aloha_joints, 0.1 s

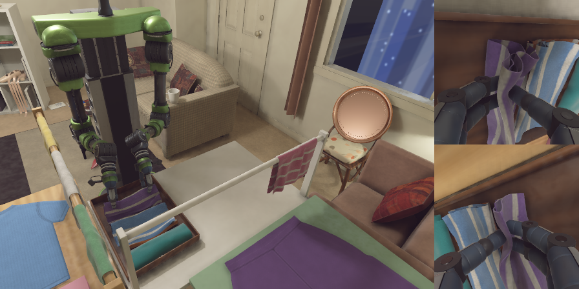R joints -3 -12 124 -23 -51 -161, 518 -257 81, 38 -16 -91, -89 20 -41, 0, tips 0 -9 143, 12 7 145, -12 8 145. L joints -45 5 106 -39 -60 -133, 519 -98 81, 39 -13 -91, 92 -4 39, 0, tips 0 10 144, 12 -8 145, -12 -8 145. Torso joints 551. Base. Camera 1386 -409 1004, -63 50 -59, 60 80 5
[-0.787, 0.091, 1.849, -0.678, -1.041, -2.315, 0.00, 0.000, 0.010, 0.144, 0.012, -0.008, 0.145, -0.012, -0.008, 0.145, -0.052, -0.216, 2.163, -0.398, -0.887, -2.804, 0.00, 0.000, -0.009, 0.143, 0.012, 0.007, 0.145, -0.012, 0.008, 0.145, 0.551, 0.000, 0.000, 0.000]

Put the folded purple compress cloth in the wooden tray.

[-0.811, 0.061, 1.854, -0.691, -1.049, -2.285, 0.00, 0.000, -0.006, 0.136, 0.012, 0.005, 0.140, -0.012, 0.004, 0.139, -0.053, -0.259, 2.168, -0.403, -0.870, -2.789, 0.00, 0.000, 0.006, 0.135, 0.012, -0.005, 0.140, -0.012, -0.004, 0.139, 0.551, 0.000, 0.000, 0.000]
